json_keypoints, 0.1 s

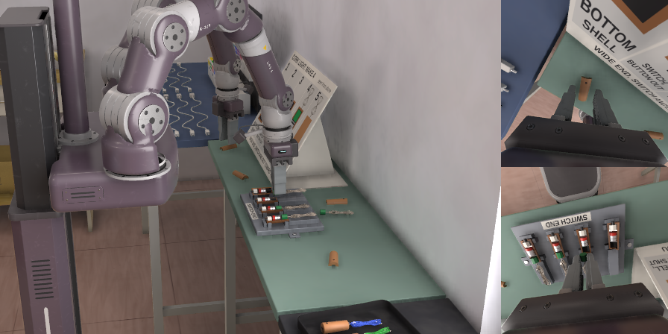R 395 29 60, 4 0 -100, 0 100 0, 12. L 345 488 33, 1 0 -100, 43 -90 0, 34. Base. Camera 34 -1517 722, 17 92 -36, 98 -18 0
{"right": {"points": [389.5, 28.9, 179.4, 394.8, 12.8, 59.6, 394.8, 44.4, 59.5]}, "left": {"points": [344.4, 487.9, 153.1, 356.8, 463.4, 33.1, 333.2, 512.3, 33.0]}, "base": [0.0, 0.0, 0.000]}

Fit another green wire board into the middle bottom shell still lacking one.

{"right": {"points": [385.4, 33.2, 169.9, 390.0, 19.3, 50.0, 390.1, 48.0, 50.1]}, "left": {"points": [344.8, 487.5, 153.1, 357.2, 463.0, 33.2, 333.6, 511.9, 33.0]}, "base": [-0.1, 0.0, 0.000]}
